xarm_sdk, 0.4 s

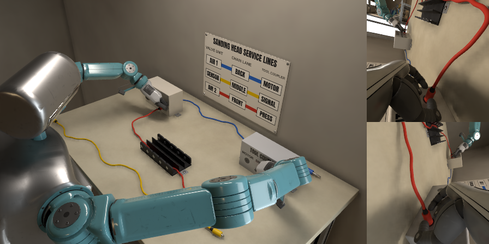R 717 -287 35, 53 2 -85, -4 100 0, 15, tips 17 26 106, 17 68 108, 6 43 74. L 703 311 38, 53 3 -85, -5 100 0, 14, tips 17 -26 107, 17 -68 108, 6 -44 74. Base. Camera 26 -692 774, 51 65 -56, 78 -62 0
right.set_servo_cartesian([717.2, -287.5, 34.7, 179.8, 32.2, -178.1])
right.set_gripper_position(130)
right.move_thumb(17.4, 25.9, 106.1)
right.move_index(17.1, 68.0, 107.6)
right.move_middle(6.3, 43.2, 73.7)
left.set_servo_cartesian([703.5, 311.5, 37.9, -179.9, 32.3, -176.9])
left.set_gripper_position(127)
left.move_thumb(17.0, -26.4, 106.8)
left.move_index(17.4, -67.7, 107.8)
left.move_middle(6.4, -43.8, 73.6)
base.move(0.0, 0.0, 0.0)

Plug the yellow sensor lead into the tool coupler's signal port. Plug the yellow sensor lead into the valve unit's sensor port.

right.set_servo_cartesian([694.1, -293.1, 69.3, 180.3, 36.5, -185.9])
right.set_gripper_position(129)
right.move_thumb(17.1, 26.1, 105.9)
right.move_index(17.1, 68.3, 108.1)
right.move_middle(6.3, 43.3, 73.9)
left.set_servo_cartesian([682.9, 316.1, 69.3, -179.8, 32.4, -174.1])
left.set_gripper_position(125)
left.move_thumb(17.3, -26.3, 106.9)
left.move_index(17.7, -68.0, 108.1)
left.move_middle(6.4, -43.9, 73.8)
